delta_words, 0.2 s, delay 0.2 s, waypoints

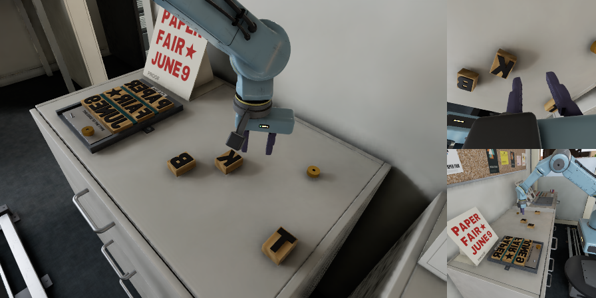R 57 364 413, 0 100 0, 99 0 -13, 37. Base. Camera 434, 2 67 74, 100 -2 0

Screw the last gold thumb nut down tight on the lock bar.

R right 70 down 10 near 20 ccw 46 B500500500
